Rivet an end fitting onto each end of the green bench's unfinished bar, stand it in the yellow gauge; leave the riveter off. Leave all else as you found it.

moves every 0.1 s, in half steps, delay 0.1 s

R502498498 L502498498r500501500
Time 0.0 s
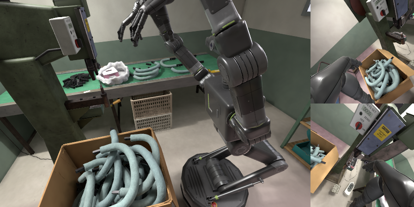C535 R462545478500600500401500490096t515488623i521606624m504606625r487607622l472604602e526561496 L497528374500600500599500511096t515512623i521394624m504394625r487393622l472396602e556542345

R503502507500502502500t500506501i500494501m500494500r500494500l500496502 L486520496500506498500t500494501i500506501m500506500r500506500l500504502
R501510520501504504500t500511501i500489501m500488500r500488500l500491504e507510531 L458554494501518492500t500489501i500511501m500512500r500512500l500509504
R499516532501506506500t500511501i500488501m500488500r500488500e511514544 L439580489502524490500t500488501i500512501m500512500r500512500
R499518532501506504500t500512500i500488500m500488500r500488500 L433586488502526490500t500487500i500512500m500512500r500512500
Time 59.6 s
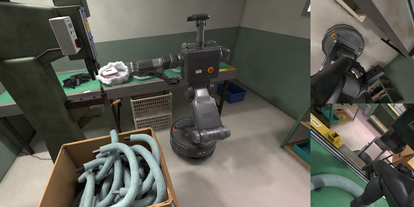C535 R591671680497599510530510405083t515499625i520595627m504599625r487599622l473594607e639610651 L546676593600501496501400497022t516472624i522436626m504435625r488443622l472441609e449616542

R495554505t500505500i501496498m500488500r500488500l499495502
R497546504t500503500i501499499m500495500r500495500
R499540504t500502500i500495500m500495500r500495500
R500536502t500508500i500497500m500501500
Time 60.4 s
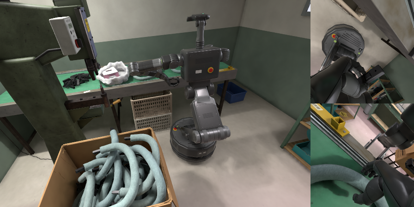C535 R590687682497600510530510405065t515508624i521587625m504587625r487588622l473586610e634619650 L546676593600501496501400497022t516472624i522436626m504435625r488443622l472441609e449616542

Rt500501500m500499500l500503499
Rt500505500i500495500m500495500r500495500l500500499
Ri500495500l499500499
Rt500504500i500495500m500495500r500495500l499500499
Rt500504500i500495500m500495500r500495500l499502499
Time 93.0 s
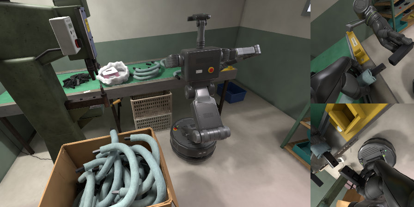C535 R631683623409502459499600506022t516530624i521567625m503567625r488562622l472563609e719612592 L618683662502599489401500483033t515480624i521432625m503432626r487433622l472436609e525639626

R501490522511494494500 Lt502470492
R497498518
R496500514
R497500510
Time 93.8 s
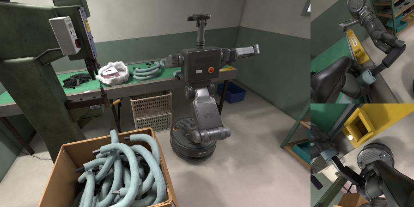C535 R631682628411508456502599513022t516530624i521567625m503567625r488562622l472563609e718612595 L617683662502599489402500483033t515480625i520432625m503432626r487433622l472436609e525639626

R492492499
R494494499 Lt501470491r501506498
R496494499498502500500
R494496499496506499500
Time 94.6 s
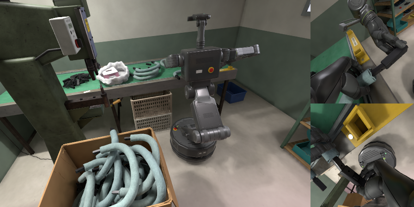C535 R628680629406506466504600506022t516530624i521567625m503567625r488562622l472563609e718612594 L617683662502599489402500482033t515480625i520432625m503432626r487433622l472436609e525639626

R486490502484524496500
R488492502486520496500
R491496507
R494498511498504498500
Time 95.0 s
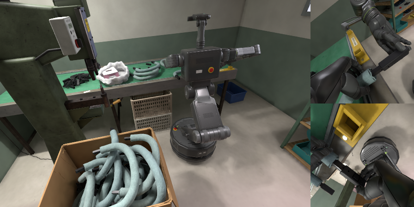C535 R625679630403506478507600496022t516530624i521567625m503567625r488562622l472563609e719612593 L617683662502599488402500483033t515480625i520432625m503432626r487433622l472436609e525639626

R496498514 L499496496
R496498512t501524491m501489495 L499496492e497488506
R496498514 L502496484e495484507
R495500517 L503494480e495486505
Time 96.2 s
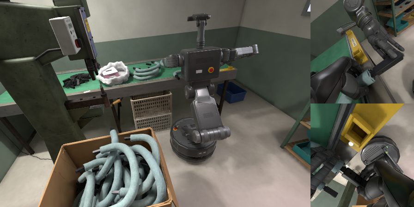C535 R624680635403506478507600494022t512530624i520567625m504567625r487562622l472563609e717612598 L618683660502599490402500482033t511480624i520432625m503432626r487432622l472436609e523636627

Lt508470492
Rt509526491 L505496483498502500500t507470491r501504499
Rt505527490i500486496m500492498
R500496512
R501494508 L504496486
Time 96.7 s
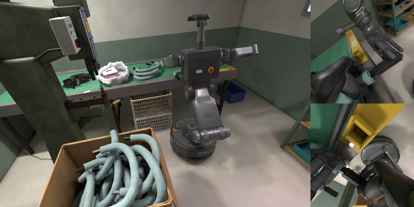C535 R624680635403506478508600494022t512530624i521567625m503567626r487563622l472563609e717612598 L617683660502599490402500482033t510480624i520432625m503432626r488432622l472436609e523636627

R502494502 L503496490
R502494498 L503498494
R503496494 L502498498
hold
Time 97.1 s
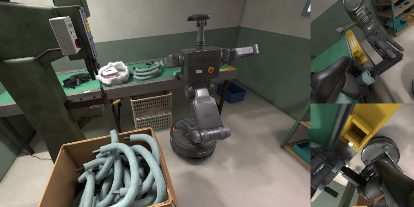C535 R624680634402506479508600495022t514531624i521567625m504567626r487562622l472563609e717612596 L618683660502599489402500482033t512480624i520432625m503432626r488432622l472436609e524636627

Ri499484495m501491496 L498496498
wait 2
Rt502520493i500488497m500493498 Lt503477495i500512497m501507498r500503499
Rt501507498i500496499m500498499 Lt501492499i500504499m500503499r500501500
Rt500499500i500501500m500501500r500501500 Lt500501500i500499500m500499500r500499500l500499500
Rt500499500i500501500m500501500r500502500l500502500 Lt500501500i500499500r500499500l500498500
Rt500498500i500502500m500502500r500503500l500503500 Lt500501500i500498500m500498500r500498500l500497500
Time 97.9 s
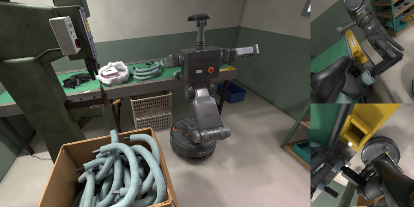C535 R624680634402506479507600495025t514529624i521569626m504568625r487562622l472563609e718612596 L618683660502599489402500483037t511482624i520430626m503431626r488431622l472436609e524636627

Rt500498500i500502500m500502500r500503500l500504500 Lt501502500i500498500m500498500r500497500l500497500
Rt500493500i500505500m500505500r500507500l500507500 Lt501504500i500494500m500494500r500493500l500493500
Rt500490500i500508500m500508500r501511500l500513500 Lt502508499i500490499m500489499r500489500l500486500
Rt501491500i500505500m500505500r500511500 Lt502507500i500489500m500488500r500488500l500485500
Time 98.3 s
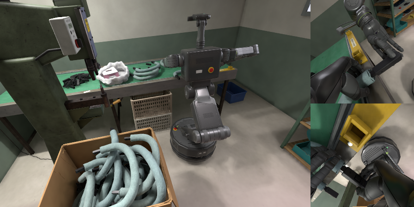C535 R625680634402506479508600496034t514524624i521573626m504572625r487568622l472570609e717612596 L618683659502599489402500482044t512485624i520426626m503426626r488426622l472429610e524636627

Rt501495500i500502500 Lt502504500m500492499l501490500
Rr500502500 Ll501494499
Lt501500500
Ll500498500
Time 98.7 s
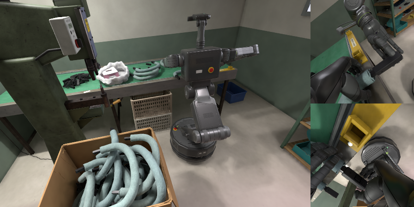C535 R625680634402506479508600496044t515517624i521577626m504576625r488577622l472579609e717612596 L618683660502599489402500482059t514490624i520416626m503416625r488416622l473416609e524636627

hold
Lm501500500
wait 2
R520496503 L498466498
R539492508t500498500i500502500m500503500r500502500l500503500 L500432500502498500500t500497500i501501499m500503500r500503500l500502500
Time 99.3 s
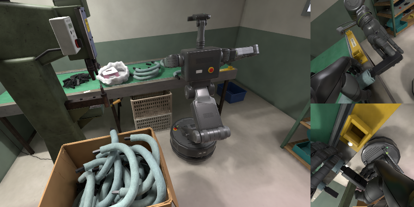C535 R626680635403506479508600496044t515517624i521577626m504576625r488577622l472579609e718612595 L618681660502599489402500482059t515490624i520416626m504416625r488416622l473414610e524635627

R541486510504496499500t500493500i500507500m500507500r500507500l500507500 L501412508506492501500t500491500i501507499m500508500r500508500l500507500
R526480512509490495500 L500412516512484504500t500488500i500512500m500512500r500512500l500511500
R505468517518482489500 L497410532521470505500t500493500i500508500m500508500r500507500l500505500
R487456520527476482500 L497408546528458504500t501494499i500503500m500501500r500505500l500504500
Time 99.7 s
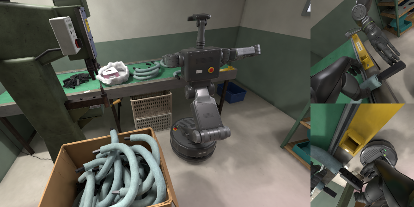C535 R632677637404510475510600500057t515511624i521583626m504583625r488583622l472585609e719611593 L618665663501600495403500474041t515481624i521425625m504426625r488425622l473423610e523625630

R475448518531472481500 L496402552533450499500t500501500i500502500m500501500l500500499e496426512
R473448518533472481500e491482529 L494400550531448493500t500497500i500503500m500503500r500503500l500503500
R471450520533470481500 L489396547531448484500t500496500m500502500l500503500
R466454523533470481500 L485394542530450478500t501484497i500508499m500504499
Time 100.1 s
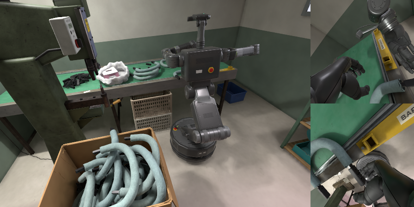C535 R628668641413530461521594525058t515510624i521583626m504583625r488584622l472586609e717608598 L617645674501599517418510443035t515478624i521429625m504428625r488429622l473425609e521611632

R462464524531472481500 L480394537528452474500t500501500i500499500m499500500
R457470528531472483500 L477392533527452472500t500493498i500505499m500503499
R453478531531472483500 L471392528527454470500t499507502i500497501m500500501
R448484535533472481500 L468392523526456465500t500504501e494476499
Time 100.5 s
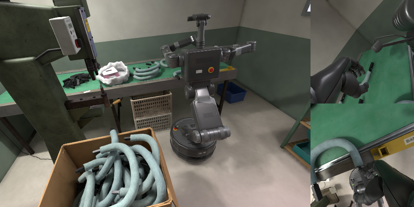C535 R620662647429553453525581553058t515510624i521583626m504583625r488584622l472586609e711603610 L613621684511591540450540423024t515471623i521433625m504431625r488429622l473427609e519606632

R446488536533472481500 L463392519526458464500e492478499
R444490538533470481500 L460394512524460461500e494482497
R444494536531472481500 L455396505524462459500e492488497
R442494536533472481500 L449398502525464457500e492488497
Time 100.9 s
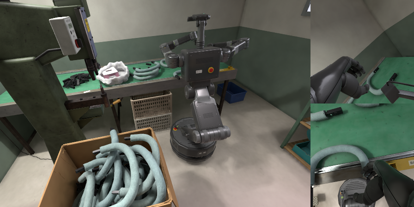C535 R611661655446570454522565573058t515510624i521584626m504583625r488584622l472586609e700598624 L606601688519580557483560422031t515476624i521430626m504430626r488430622l473427609e517602631

R444496536533472481500 L444404497525464455500
R444494536533472483500 L442406493525466455500
R444496534533472483500 L439410487525468453500
R442498534533472481500 L436412482525470453500e490494498
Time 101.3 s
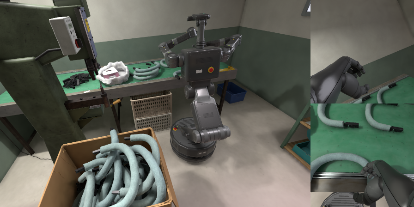C535 R600661663465586463513544589058t515510624i521584626m504583625r488584622l472586609e686594635 L595581688526561575523572434031t515476624i521430626m504430626r488430622l473427609e515601631

R440504537533472481500 L431416477525470453500e490492498
R435512541531472481500e419486538 L427420475525472453500e492494499
R431522544531472481500e411494537 L426426470528474452500e492500499
R428530546533470481500e408504534 L423432464528474452500e490502498
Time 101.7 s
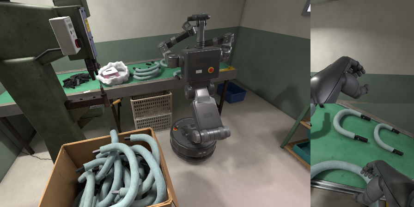C535 R588664672484596478498522598058t515510624i521584626m504583625r488584622l472586609e669591644 L581563684526537589559568455031t515476624i521430626m504430626r488430622l473427609e513600630

R428538546533472483500e408514530 L421440460528476452500e490500497
R433536542531474483500 L422444458528476452500e494496497
R456524526520482489500 L422450456528476452500e490500498
L420456451530478452500e498508500
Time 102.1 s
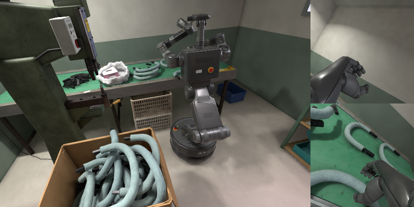C535 R575671682500600498480502598058t515510624i521584626m504583625r488584622l472586609e653593648 L564550677518510598585548479031t515476624i521430626m504430626r488430622l473427609e511600630

L423460448532478452500e527542508
L423468446532478452500e552570514
L419474445532478452500e561570511
R500498500 L421476449529478454500e554548506
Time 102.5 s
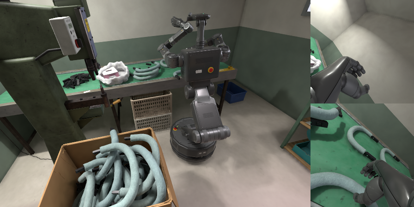C535 R574672683500600499479501598058t515510624i521584626m504583625r488584622l472586609e653594649 L545540665500482598599514503032t515476624i521430626m504430626r488430622l473428609e519610632

R498496500502500500500 L449484466519486471500e532522503
Le512512502
R500498498
L502498498500498500500
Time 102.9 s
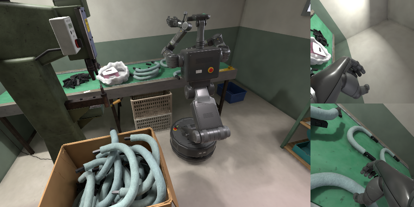C535 R574672683500600500479500598058t515510624i521584626m504583625r488584622l472586609e653594649 L538538661491474596600500509032t515476624i521430626m504430626r488430622l473428609e523613632

hold
L500498498
hold
R500504498
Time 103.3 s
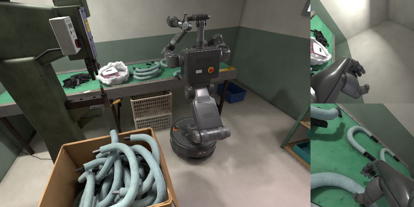C535 R574672683500600500479500598058t515510624i521584626m504583625r488584622l472586609e653594649 L538538661490474596600500510032t515476624i521430626m504430626r488430622l473428609e523613632

R508532499500504500500
R514560500500506500500
R512564500
R506548501e495528503
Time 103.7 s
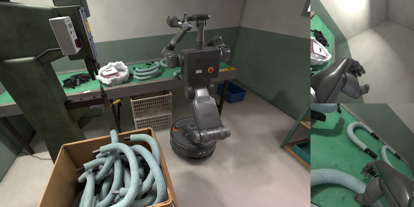C535 R576683683500600500481500598058t515510624i521584626m504583625r488584622l472586609e653600649 L538539661490475596600500510032t515476624i521430626m504430626r488430622l473428609e523613632

R502538498e491522503
R498532498e491520503
R498520498
R500506498
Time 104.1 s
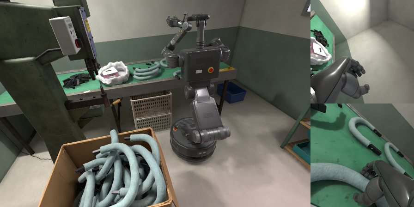C535 R576688683500600500481500598058t515510624i521584626m504583625r488584622l472586609e651604650 L538538661490474596600500510032t515476624i521430626m504430626r488430622l473428609e523613632

hold
R500498498t500505500i500498500m500497500r500497500l500496500
Rt500507500i500496500m500495500r500495500l500494500
Ri500496500m500495500l500494500
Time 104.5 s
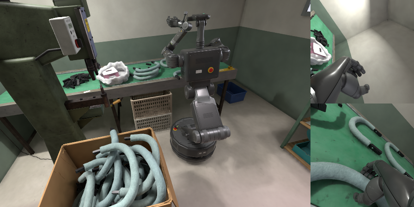C535 R576688683500600500481500598052t515514624i521582626m504581625r488581622l472582609e652604650 L538538661490474596600500510032t515476624i521430626m504430626r488430622l473428609e523613632

Rt500504500i500495500m500495500r500495500l500494500
Rt500504500i500495500m500495500r500495500l500494500
Ri500495500m500495500r500495500l500494500
Rt500504500i500494500m500495500r500494500l501494500
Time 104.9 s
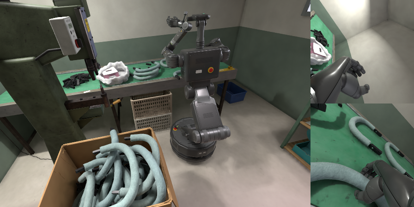C535 R576688683500600500481500598040t515520624i521575626m504573625r488574622l472573609e651604650 L538538661490474596600500510032t515476624i521430626m504430626r488430622l473428609e523613632

Rt500504500i500494500m500495500r500494500l501494500
Rt500504500i500494500m500495500r500494500l500495500
Rt500504500i500493500m500499500r500499500l500495500
Rt500503499i500497499m500499499r500498499l500498500
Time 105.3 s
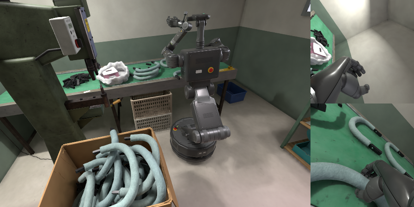C535 R576688684500600500481500598033t515521624i521569626m504570625r488570622l472567609e651604650 L538538661490474596600500510032t515476624i521430626m504430626r488430622l473428609e523613632

Rt501508498i500496499m500498499r500498499
Rt501513497i500494498m500497499
Rt501514497m500497499
Ri500493498m500496499
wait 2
R501476496502500500500
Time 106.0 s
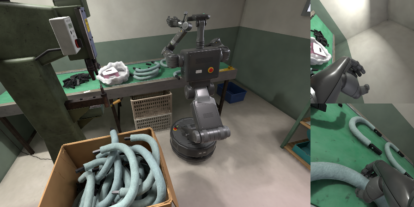C535 R576689683500600500481500598031t515523624i521569625m504569625r488569622l472567609e651604650 L538538661490474596600500510032t515476624i521430626m504430626r488430622l473428609e523613632

R501454492504500501500
R502438486508500501500
R503432480510500503500e511464494
R504426474512500504500t500511498r500499500l500498500e518456491
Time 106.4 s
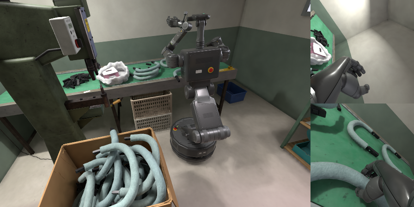C535 R577678681499600505481495598026t516526624i521567625m504567625r488568621l472568609e654598649 L538538661490474596600500510032t515476624i521430626m504430626r488430622l473428609e523613632

R507422467514500502500i500495499m500498500e520452489
R509420455516502502500m500498500r500499500e516456488
R510422445516502502500t499510498m500498500l501497500e516460488
R514424433518500503500i500497500m500498500r500499500e516456486
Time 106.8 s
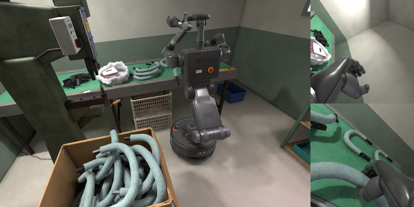C535 R578663673497599516482484597021t516528624i521563624m504565624r488567621l472567609e658589647 L538538661490474596600500510032t515476624i521430626m504430626r488430622l473428609e523613632

R516428422518500503500e508456487
R518436410517500505500i500497500m500498500r500499500l502496499e497464491
R514444407516500504500t500507499i500497500m500498500l502496499e487468492
R494446432514496502500t501508498i500496499r500499500l500499500e475466494
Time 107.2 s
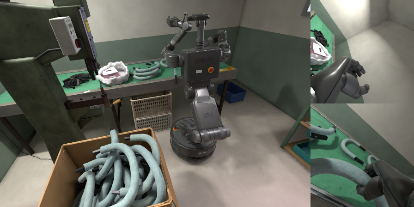C535 R582651659494596527482472594015t515532623i521561624m504563624r488566621l472566609e658582644 L538538661490474596600500510032t515476624i521430626m504430626r488430622l473428609e523613632

R474446462510490502500t501508498i500496499m500498500e475466492
R471442490506478501500t500509498i500495499r500499500e515470484
R485434506502466500500t500508498l500499500e565474472
R504432511500460500500m500499500l501498500e599482461
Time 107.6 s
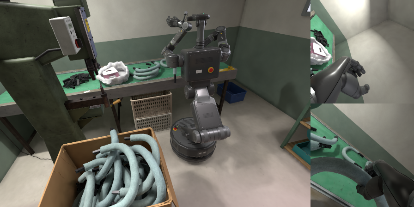C535 R577638653489594532469466589012t516534623i521561625m504561624r488565621l472566609e661575641 L538539661490474596600500510032t515476624i521430626m504430626r488430622l473428609e523613632

R517428511500458500500i499494499r500499500e611486450
R528428502500458500500i499494498e614494441
R535428493500460500500t499507498i499493498e611502434
R543432480500460500500e608512428
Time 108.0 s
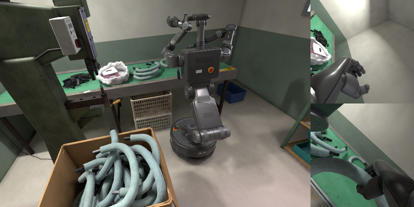C535 R582624654481594528445466576012t516533623i521561625m504560624r488564621l472565610e683573630 L538538661491474596600500510032t515476624i521430626m504430626r488430622l473428609e523613632

R547436471498458500500e601518424
R547444461498458500500e588524427
R543448454500460502500e573530432
R538458447500460502500
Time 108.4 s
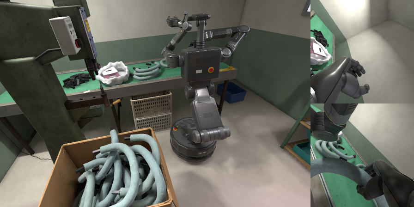C535 R591614648474594522427466560012t515533623i520560625m504560624r488564621l472565610e701578615 L538538661491474596600500510032t515476624i521430626m504430626r488430622l473428609e523613632

R533464442500460500500
R528470448498458498500
R523470457498458498500
R520472473498458500500
